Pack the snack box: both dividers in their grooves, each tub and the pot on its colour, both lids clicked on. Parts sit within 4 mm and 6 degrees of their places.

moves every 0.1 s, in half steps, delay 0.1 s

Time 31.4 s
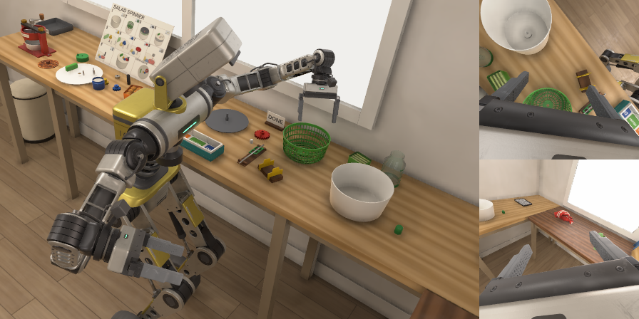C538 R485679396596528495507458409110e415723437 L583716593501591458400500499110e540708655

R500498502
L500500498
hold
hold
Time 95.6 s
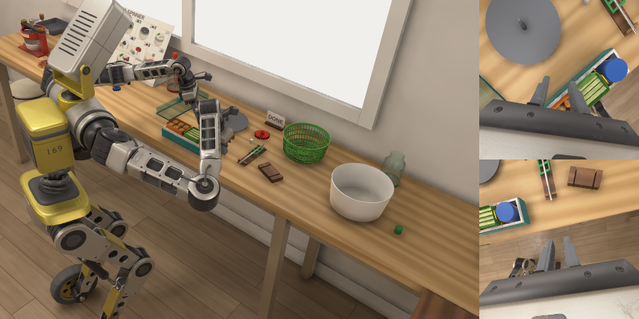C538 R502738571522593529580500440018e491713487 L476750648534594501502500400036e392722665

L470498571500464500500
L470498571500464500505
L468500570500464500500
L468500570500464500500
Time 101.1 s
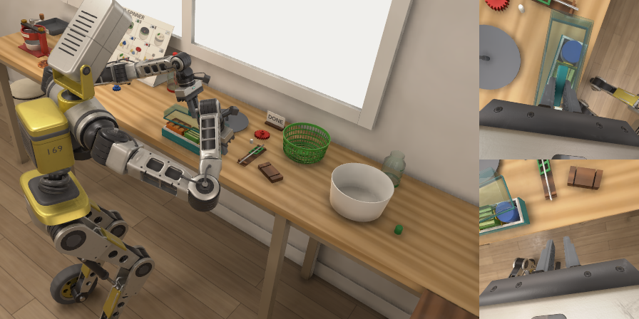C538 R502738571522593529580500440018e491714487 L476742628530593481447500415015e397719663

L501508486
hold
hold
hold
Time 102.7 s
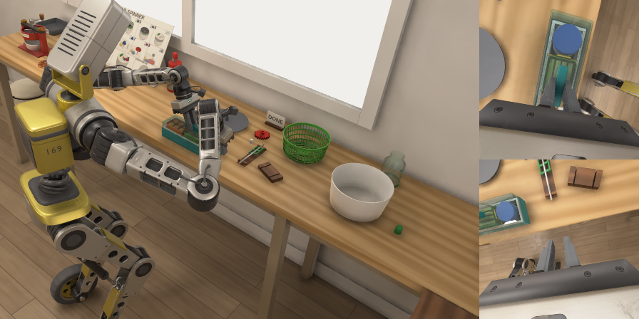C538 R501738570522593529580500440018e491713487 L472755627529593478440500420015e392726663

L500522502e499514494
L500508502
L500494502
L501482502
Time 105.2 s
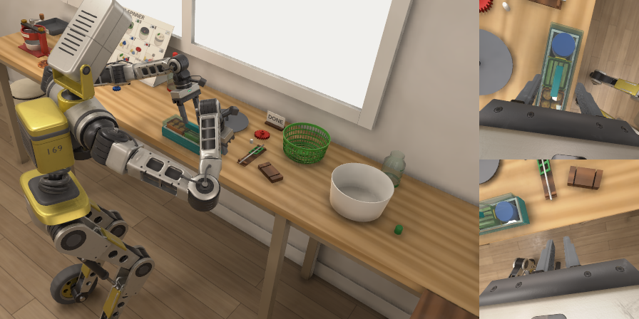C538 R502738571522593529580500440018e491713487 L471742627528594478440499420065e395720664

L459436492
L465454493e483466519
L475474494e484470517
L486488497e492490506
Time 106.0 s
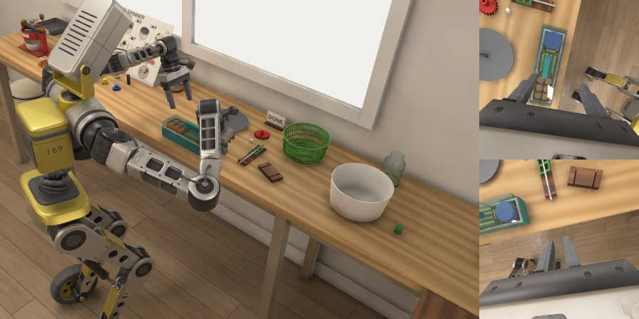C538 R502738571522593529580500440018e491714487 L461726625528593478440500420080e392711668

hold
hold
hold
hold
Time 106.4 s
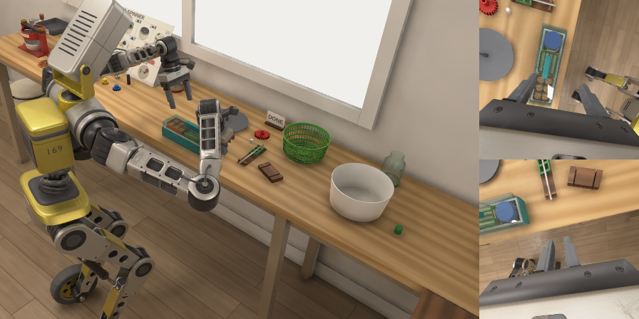C538 R502738571522593529580500440018e491714487 L461726625528594478440499420080e392711668

hold
hold
hold
hold
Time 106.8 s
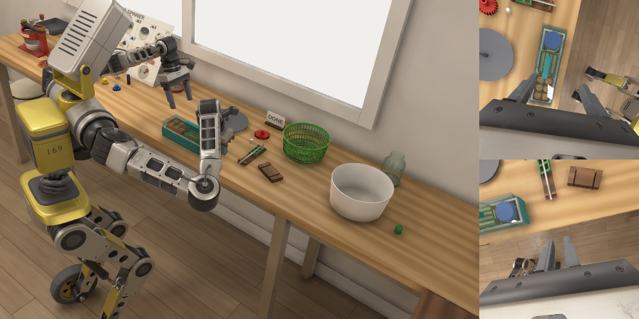C538 R502738571522593529580500440018e491714487 L461726625528594478440499420080e392711668

done
